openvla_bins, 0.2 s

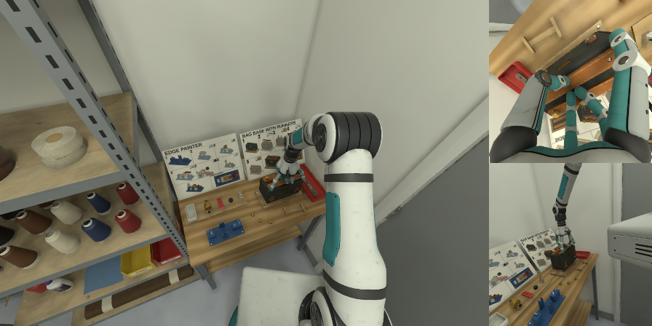R 203 80 979, 0 66 75, -37 -69 62, 16, tips 0 -17 145, 89 -29 145, 8 13 145, -8 13 144, -89 -29 145. Base. Camera 953, 0 -67 -75

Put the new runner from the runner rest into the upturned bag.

128 130 130 128 128 128 1 128 128 128 128 128 128 128 128 128 128 128 128 128 128 128 128 128 128
